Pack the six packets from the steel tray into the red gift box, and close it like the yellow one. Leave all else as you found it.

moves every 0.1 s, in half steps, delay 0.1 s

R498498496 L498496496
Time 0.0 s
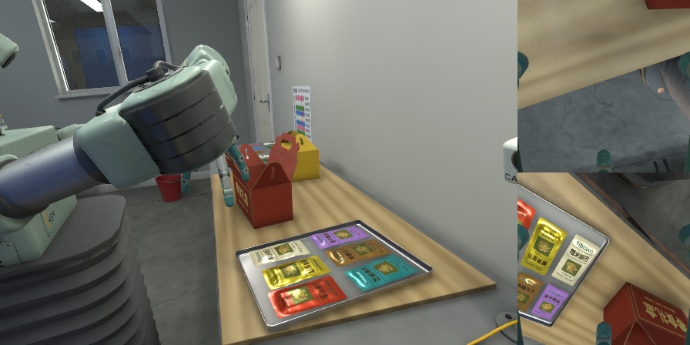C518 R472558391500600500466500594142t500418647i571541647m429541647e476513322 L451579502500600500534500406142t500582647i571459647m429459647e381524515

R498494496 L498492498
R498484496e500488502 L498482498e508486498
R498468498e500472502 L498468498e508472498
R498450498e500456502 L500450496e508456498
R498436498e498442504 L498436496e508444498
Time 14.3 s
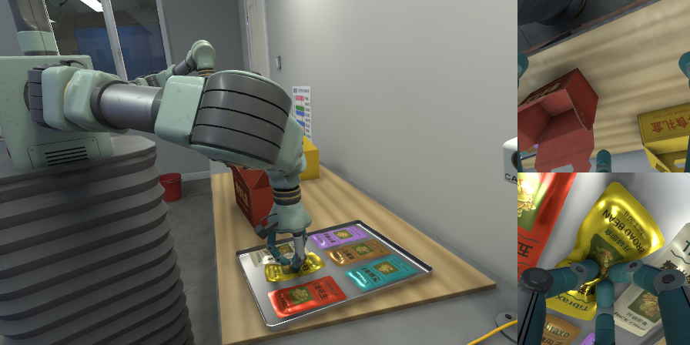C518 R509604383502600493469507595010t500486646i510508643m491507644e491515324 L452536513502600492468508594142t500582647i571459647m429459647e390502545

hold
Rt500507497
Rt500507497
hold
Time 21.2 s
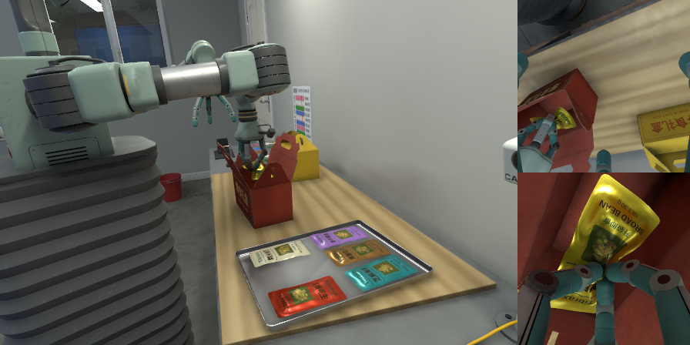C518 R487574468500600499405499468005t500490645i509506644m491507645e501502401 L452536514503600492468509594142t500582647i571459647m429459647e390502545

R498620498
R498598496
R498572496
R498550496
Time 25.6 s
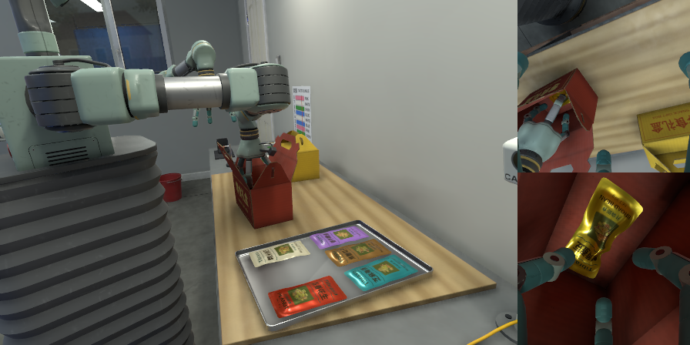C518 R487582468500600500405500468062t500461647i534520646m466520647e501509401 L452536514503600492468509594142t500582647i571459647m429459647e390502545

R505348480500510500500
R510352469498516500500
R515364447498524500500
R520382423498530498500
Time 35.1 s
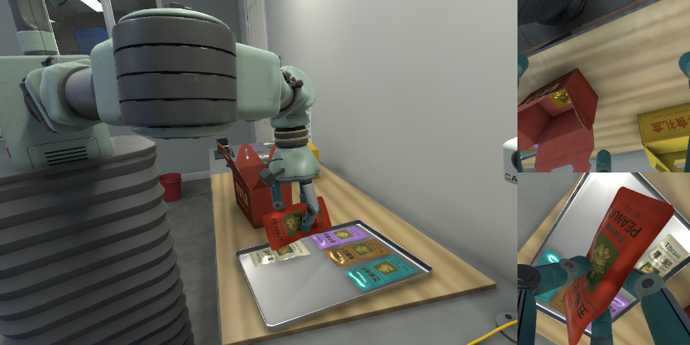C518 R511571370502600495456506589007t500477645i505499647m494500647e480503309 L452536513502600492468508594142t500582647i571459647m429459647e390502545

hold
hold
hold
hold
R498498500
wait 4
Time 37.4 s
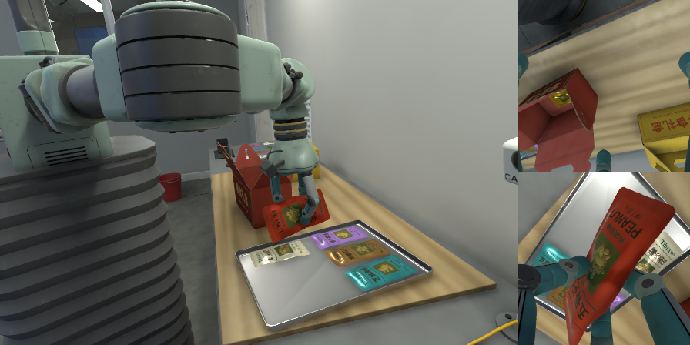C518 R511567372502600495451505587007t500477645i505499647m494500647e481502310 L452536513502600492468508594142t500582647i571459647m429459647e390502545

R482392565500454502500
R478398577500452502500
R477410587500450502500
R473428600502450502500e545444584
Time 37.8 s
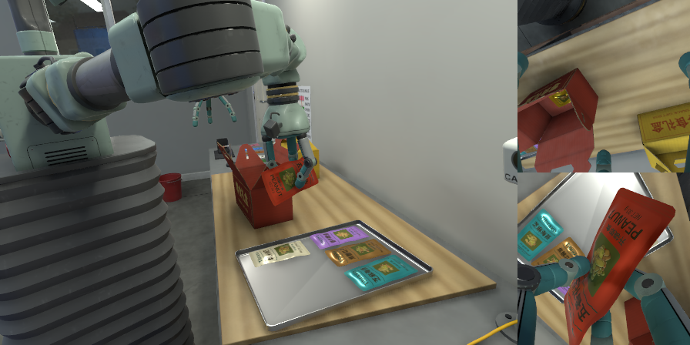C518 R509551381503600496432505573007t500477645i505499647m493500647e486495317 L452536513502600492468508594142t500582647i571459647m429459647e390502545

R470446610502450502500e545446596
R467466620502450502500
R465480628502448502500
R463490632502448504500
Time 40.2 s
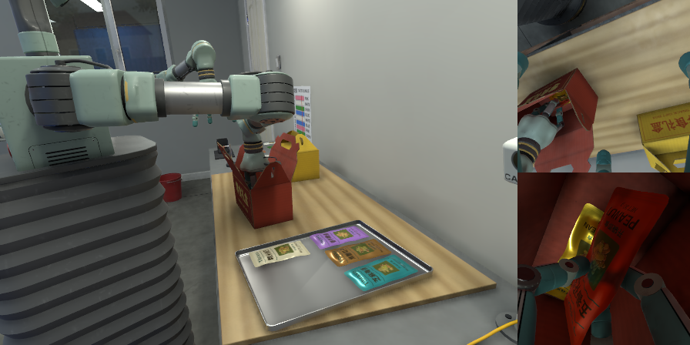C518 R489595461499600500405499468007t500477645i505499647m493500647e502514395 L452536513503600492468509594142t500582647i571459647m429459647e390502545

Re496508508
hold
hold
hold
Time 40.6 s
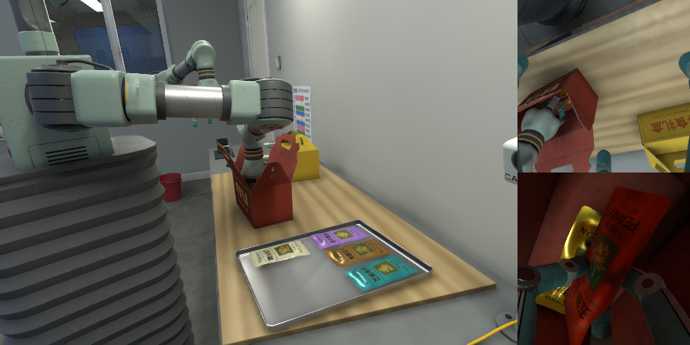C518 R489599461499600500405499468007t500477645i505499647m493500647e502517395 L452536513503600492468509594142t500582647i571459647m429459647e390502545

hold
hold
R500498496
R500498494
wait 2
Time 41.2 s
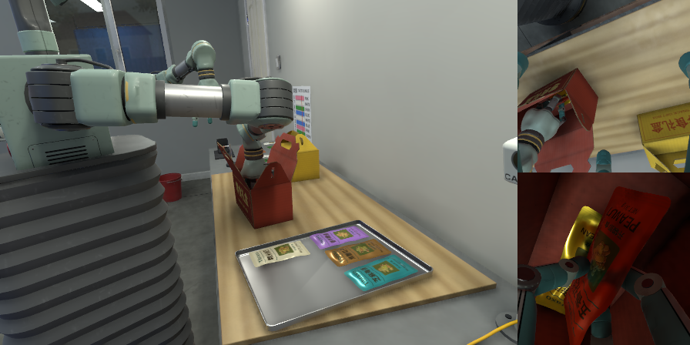C518 R489599461499600500405500468007t500477645i505499647m493500647e502516395 L452536513503600492468509594142t500582647i571459647m429459647e390502545

hold
hold
hold
hold
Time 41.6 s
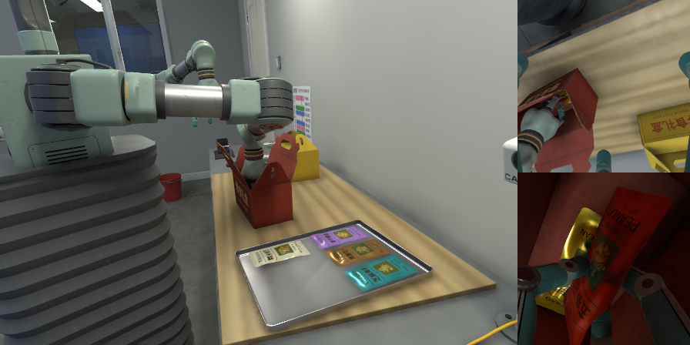C518 R489599460499600500405500468007t500477645i505499647m493500647e502516395 L452536513503600492468509594142t500582647i571459647m429459647e390502545

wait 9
Rt500498500i499503498m501503498
Rt500490501i516513500m485512500
Rt500485501i527519500m474518500
Ri526516500m475515500
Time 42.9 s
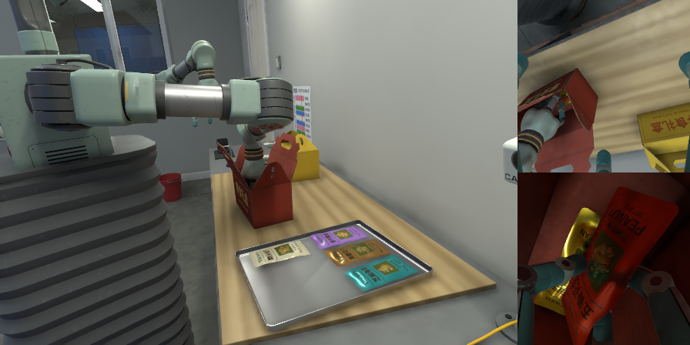C518 R489599460499600500405500468022t500471646i512506646m487507647e502516395 L452536513503600492468509594142t500582647i571459647m429459647e390502545

Ri517510500
hold
hold
R500496498
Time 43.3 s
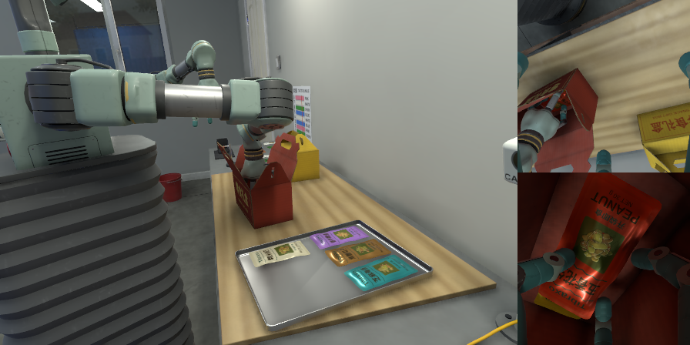C518 R489599460499600500405500468061t500461646i533519647m467519646e502516395 L452536513503600492468509594142t500582647i571459647m429459647e390502545

R500486498
R500470498
R498442498
R498414498
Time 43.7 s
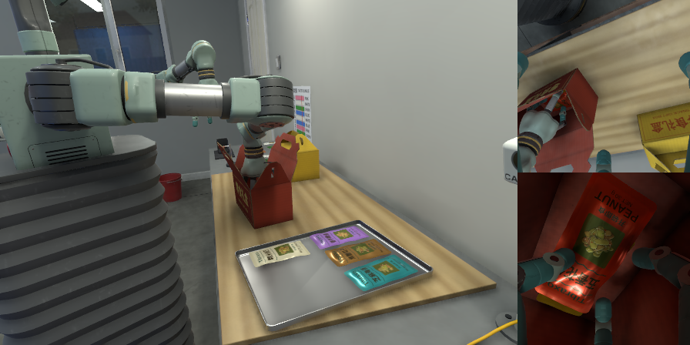C518 R490597460499600500405499468062t500461646i533519647m466519646e502515395 L452536513503600492468509594142t500582647i571459647m429459647e390502545

R498388498
R498368496
R500358492500502500500
R503354486500506500500
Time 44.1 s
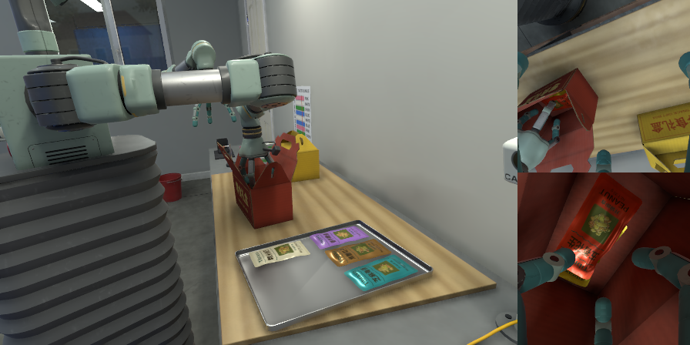C518 R490579460500600501405500468062t500461646i533519647m466519646e503505393 L452536513503600492468509594142t500582647i571459647m429459647e390502545

R509354477500512500500
R512358467500518500500
R515372447500528502500
R518394423500536502500
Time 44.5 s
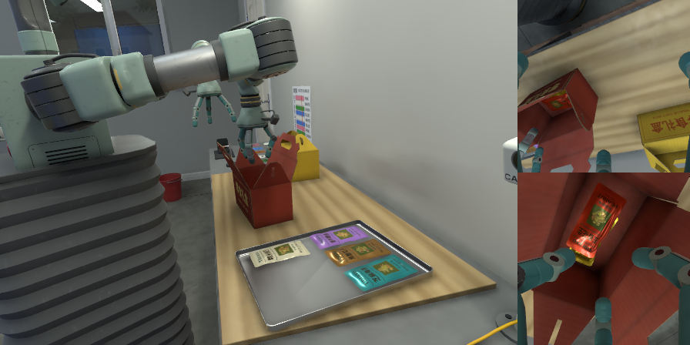C518 R491556457500600501403500475062t500461646i533519647m466519646e503491388 L452536513503600492468509594142t500582647i571459647m429459647e390502545

R519428403500544502500
R518458391500546502500
R518484383500550502500
R517498381500550502500
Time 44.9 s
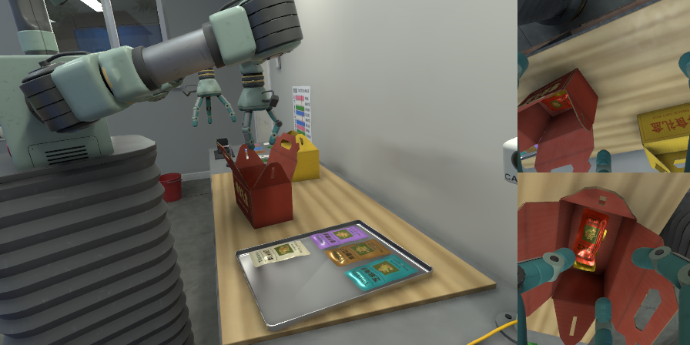C518 R494545442499600502400499498062t500461646i533519647m466519646e503484374 L452536513503600492468509594142t500582647i571459647m429459647e390502545

R517506381500550502500
R518508383500550502500
R516512387500550502500
R514516391500550502500e474522397
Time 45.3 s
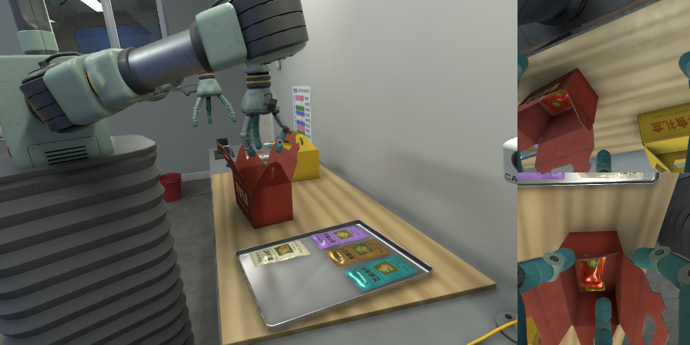C518 R498546423498600503403498526062t500461646i533519647m466519646e502487354 L452536513503600492468509594142t500582647i571459647m429459647e390502545

R512526399500550502500
R511536411500550502500
R510548423500550502500
R506560436498550502500
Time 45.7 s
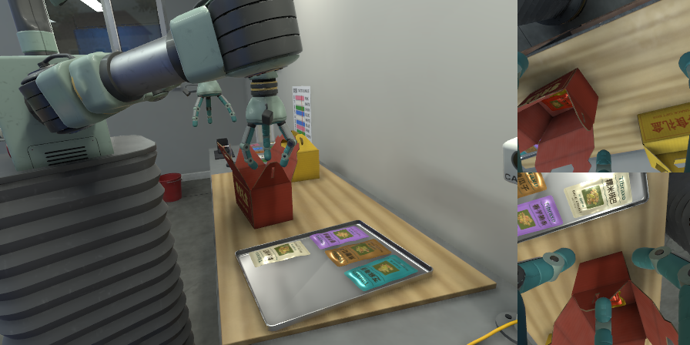C518 R500551408498600504414496552062t500461646i533519647m466519646e497491337 L452536513503600492468509594142t500582647i571459647m429459647e390502545

R505572450498550502500
R502584462500550502500
R501594476500550500500
R499604486500550500500
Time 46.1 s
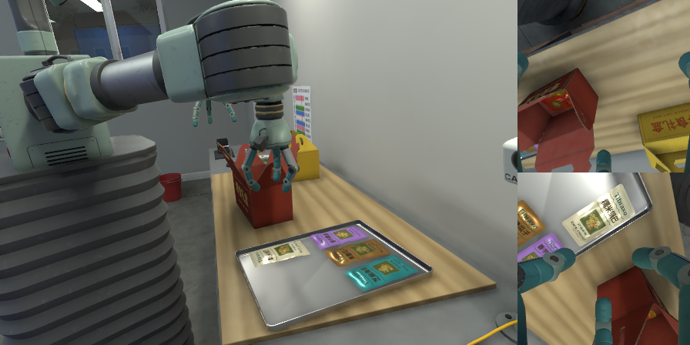C518 R501563399498600504432496573062t500461646i533519647m466519646e494498328 L452536513502600492468508594142t500582647i571459647m429459647e390502545

R498610494500550500500
R496614496502550502500e505548510
R496608498502548502500
R496600500502542500500
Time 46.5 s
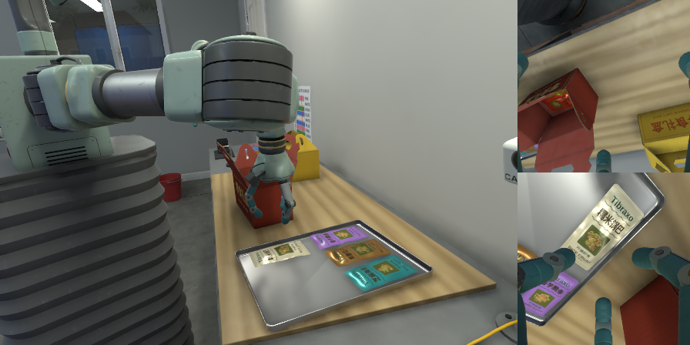C518 R502581398498600504455495589062t500461646i533519647m466519646e494506327 L452536513502600492468508594142t500582647i571459647m429459647e390502545

R496578500500534500500
R496554500500524500500
R496528500
R496512500
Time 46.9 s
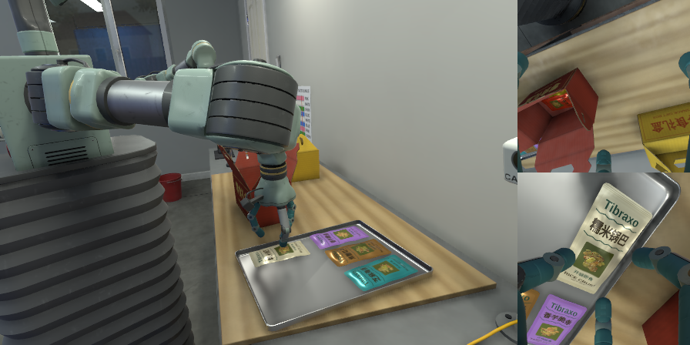C518 R501594398498600505472495596062t500461646i533519647m466519646e494513329 L452536513502600492468508594142t500582647i571459647m429459647e390502545

hold
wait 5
R496496502
hold
hold
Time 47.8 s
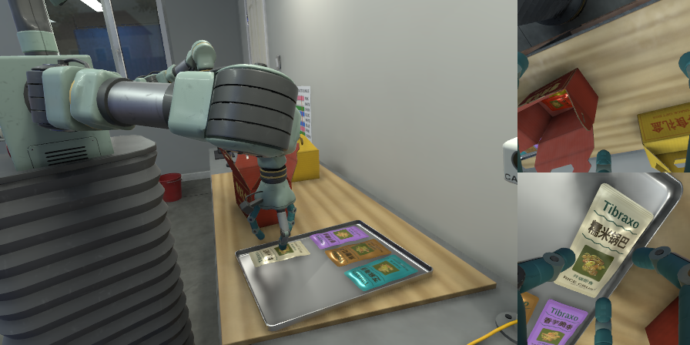C518 R501595398499600505474495596062t500461646i533519647m466519646e494514329 L452536513502600492468508594142t500582647i571459647m429459647e390502545

hold
R498506498t500495500i504502500m497503500
R498516496t500492500i507504500m494504500
R498532494
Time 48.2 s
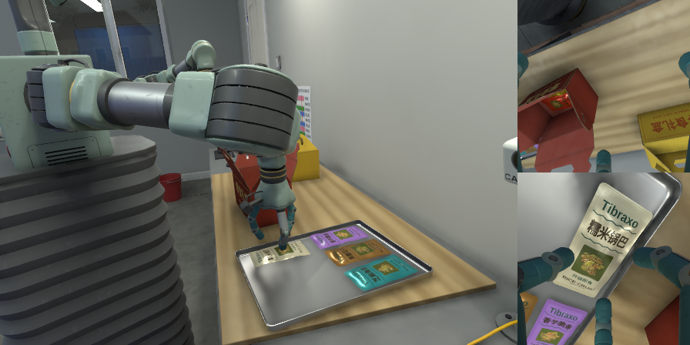C518 R501596398499600505473495596066t500459646i535520647m465520646e494514329 L452536513502600492468508594142t500582647i571459647m429459647e390502545

R498542494m496502500
R498540496
R498532498500500498500
R498518500
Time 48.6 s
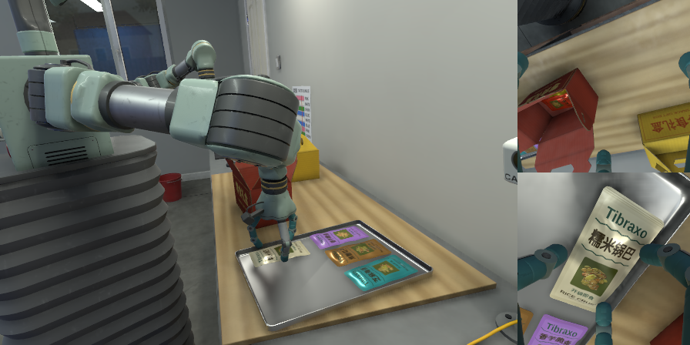C518 R501602398498600505473495596077t500454646i540523647m460523646e494516330 L452536513502600492468508594142t500582647i571459647m429459647e390502545

R496508500
hold
hold
hold
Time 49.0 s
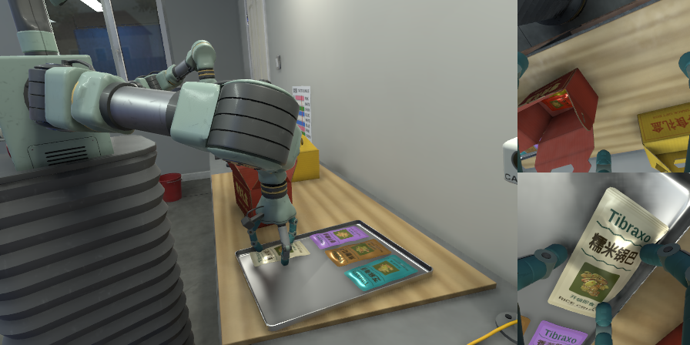C518 R501604398499600505473495596077t500454646i540523647m460523646e494518330 L452536513503600492468508594142t500582647i571459647m429459647e390502545

Rt500508500i493496500m507496500
Rt500512500i490494500m510494500
Rt500512500i490494500m510494500
Rt500512500i489494500m510494500
Rt500512500i489494500m511494500
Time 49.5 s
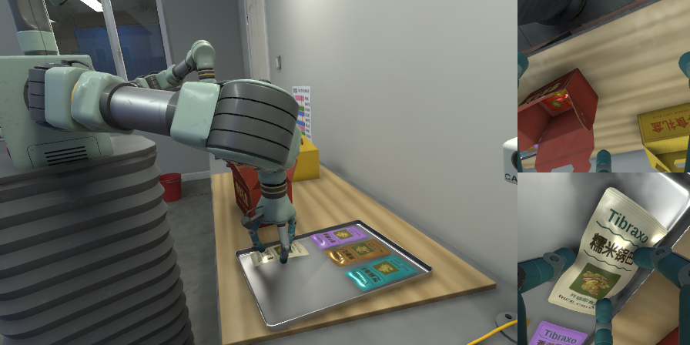C518 R501604398499600505473495596061t500463647i533519647m466519647e494518330 L452536513503600492468508594142t500582647i571459647m429459647e390502545

Rt500512500i488493500m511494500
Rt500513499i497498499m501499499
Rt500504499i495497498m504497498
Rt500506497i490494496m510494496
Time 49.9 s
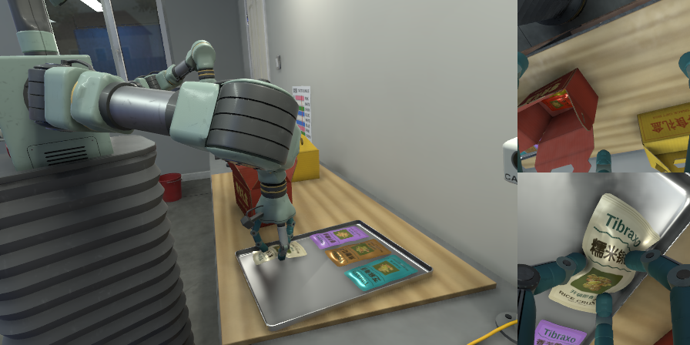C518 R501603398499600505473495596045t500474648i527516648m472517648e494518330 L452536513503600492468509594142t500582647i571459647m429459647e390502545

Rt500508496i485491495m515491495
Rt500510496i485491495m515491495
Ri490494496
Rm509494497
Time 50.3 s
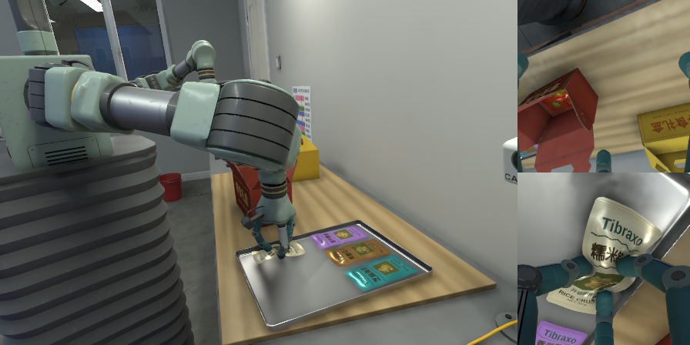C518 R501604398499600505473495596029t500478645i518510645m478513645e494518330 L452536513502600492468508594142t500582647i571459647m429459647e390502545

hold
Rt500505499m507495498
Ri494496498
Rt500505499m506496498
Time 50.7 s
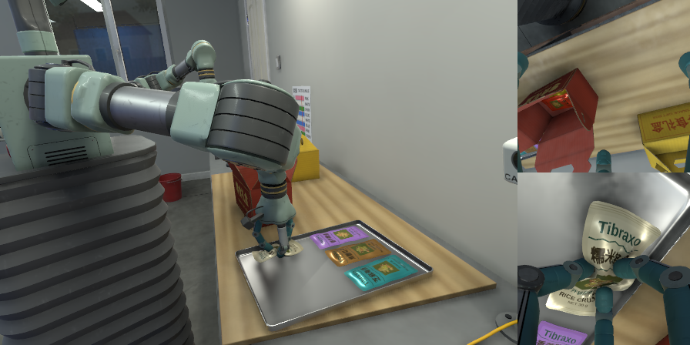C518 R501604398499600505473495596023t500481644i516510644m482511644e494518330 L452536513503600492468508594142t500582647i571459647m429459647e390502545

Ri493496498m506496498
Rt500505498m506496497
Rt500505498i493496497
Rt500505498m506496498
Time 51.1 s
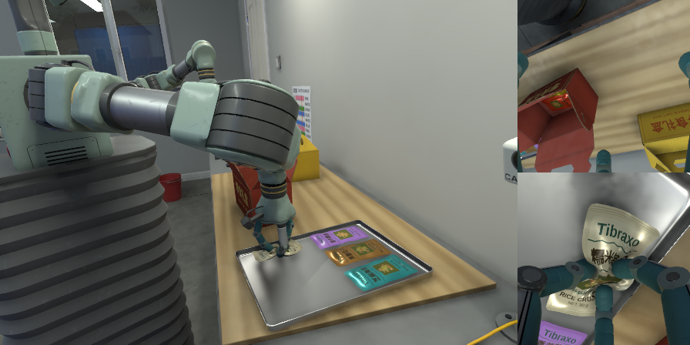C518 R501604398499600505473495596020t500482645i515509644m484510644e494518330 L452536513503600492468508594142t500582647i571459647m429459647e390502545

hold
hold
Rt500505499m506496498
Ri493496497
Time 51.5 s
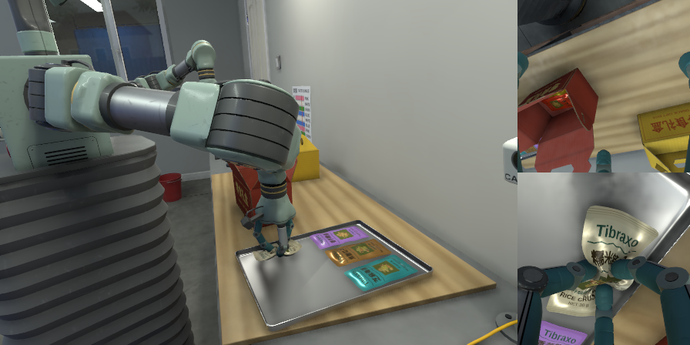C518 R501604398499600505473495596017t500484644i514508644m486509644e494518330 L452536513503600492468509594142t500582647i571459647m429459647e390502545

hold
Rt500505498m506496497
Ri493496497
Rt500505498
hold
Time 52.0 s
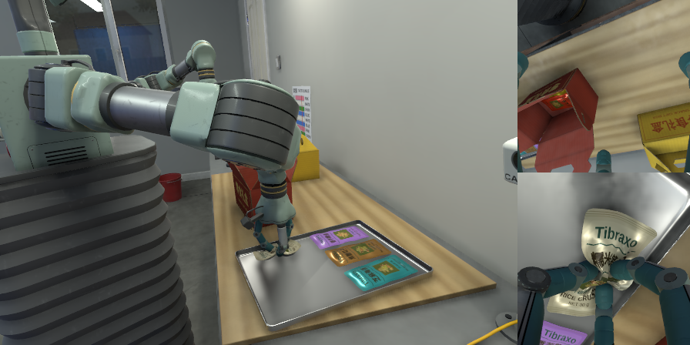C518 R501604398499600505473495596014t500485644i513508644m487508644e494518330 L452536513503600492468509594142t500582647i571459647m429459647e390502545

hold
Ri493496497
hold
hold
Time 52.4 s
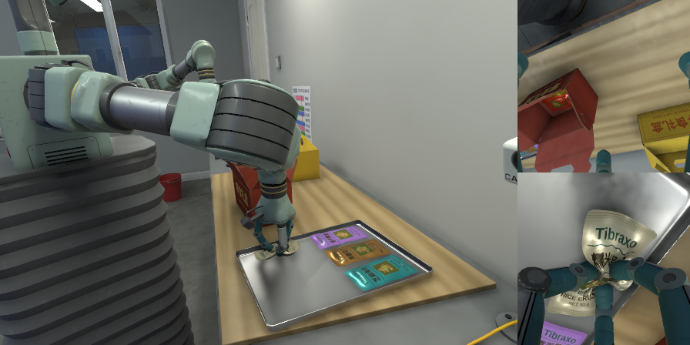C518 R501604398499600505473495596013t500486644i513508644m487508644e494518330 L452536513503600492468509594142t500582647i571459647m429459647e390502545

R498488500t500504499i494496497m505497498
R498474500500498500500t500503499i495496497m504497498
R500446502500494500500i495497498m503498499
R502418504500488500500t500503499i496497498
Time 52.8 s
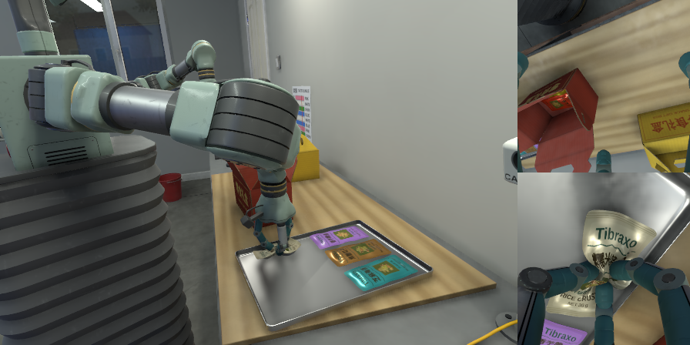C518 R501602398499600505473495596012t500486645i512508645m488507643e494517330 L452536513502600492468509594142t500582647i571459647m429459647e390502545

R502390506500484500500e502450492
R500374506500478498500e502442496
R498374506500478498500i496497498e504440498
R498382506498478500500e502446502
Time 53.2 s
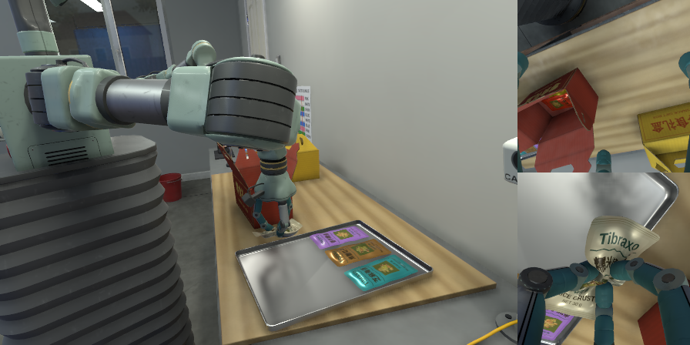C518 R502588398499600505466495594012t500486645i512508645m488507644e494510328 L452536513502600492468508594142t500582647i571459647m429459647e390502545

R498408506498484500500
R498434504500488500500
R498462502
hold
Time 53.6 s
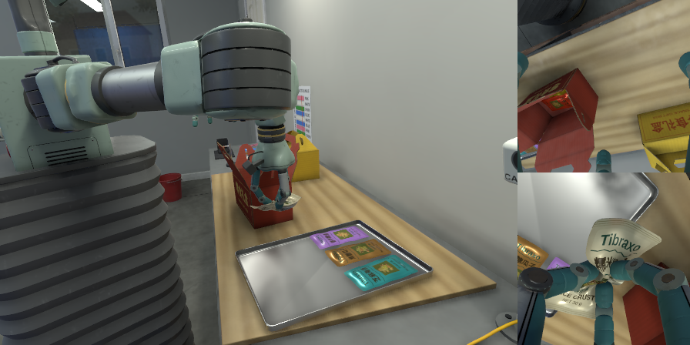C518 R502572399499600504456495590012t500486645i512508645m488507644e494503327 L452536513502600492468508594142t500582647i571459647m429459647e390502545

hold
hold
hold
hold
hold
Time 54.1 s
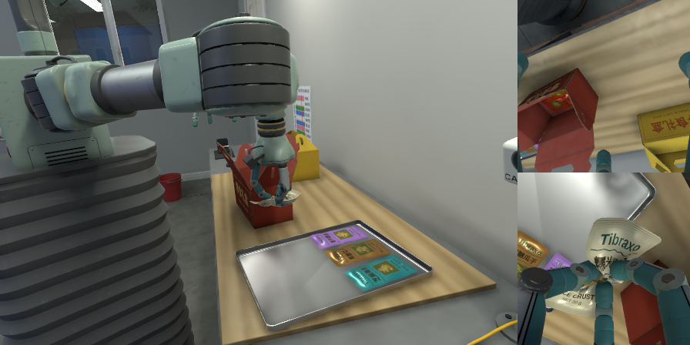C518 R502570399499600505455495589012t500486645i512508645m488507644e493502327 L452536513502600492468508594142t500582647i571459647m429459647e390502545

hold
hold
hold
hold
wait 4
